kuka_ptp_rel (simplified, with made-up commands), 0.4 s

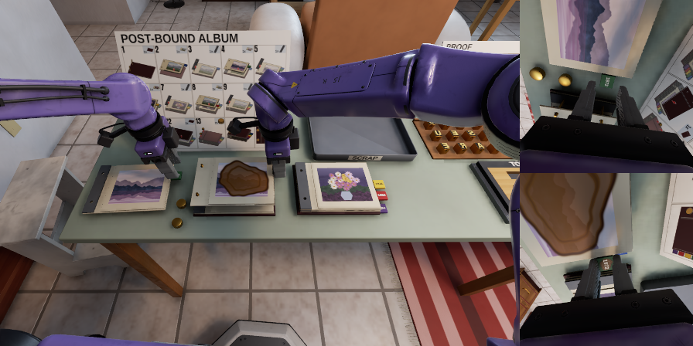R joints 125 3 49 85 107 80 -58, 505 -15 58, 1 -11 -99, 100 8 0, 23. L joints 140 43 28 108 -37 -67 -29, 491 246 56, 2 -11 -99, 99 13 1, 35. Torso joints 657. Base. Head 4 53. Camera 124 5 544, 60 4 -80, 7 -100 0

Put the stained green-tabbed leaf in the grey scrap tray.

R: PTP_REL {A1 0.81, A2 0.28, A3 0.47, A4 -0.21, A5 0.03, A6 1.31, A7 -0.86}
R: GRIP(13.2)
